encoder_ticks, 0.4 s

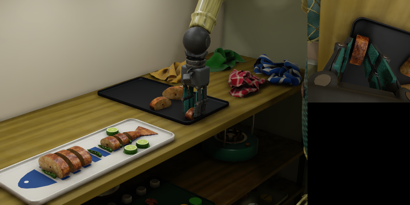R joints 139 35 22 135 -79 -41 12, 516 -218 37, 0 0 -100, 85 -52 0, 36. Torso joints 609. Base. Camera 353 1331 656, 18 -92 -36, -98 -19 0
3635,2452,2298,3588,1148,1577,2187,36,609,0,0,2048

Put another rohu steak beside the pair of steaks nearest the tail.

3635,2451,2297,3589,1147,1577,2188,20,609,0,0,2048
